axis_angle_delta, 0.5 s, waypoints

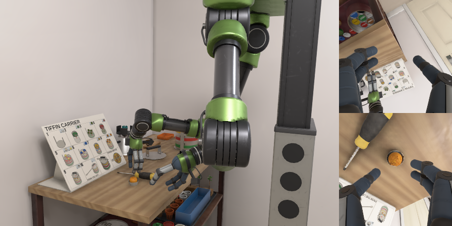R 526 -7 899, 4 6 -100, -78 63 0, 56, tips 0 -37 145, 12 35 147, -12 36 147. L 280 220 952, 69 5 -72, 35 85 40, 66, tips 0 42 146, 12 -41 147, -12 -40 147. Base. Camera -119 1088 1342, 39 -91 -15, -92 -40 2

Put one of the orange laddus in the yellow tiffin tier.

right position: -0.1 -0.5 -4.9; gripper: 5.6; thumb: 0.0 0.0 0.1; index: 0.0 0.0 0.0; middle: 0.0 0.0 0.0
left position: 0.0 0.0 0.0; gripper: 6.6; thumb: 0.0 0.0 0.0; index: 0.0 0.0 0.0; middle: 0.0 0.0 0.0
base: 0.0 0.0 0.0
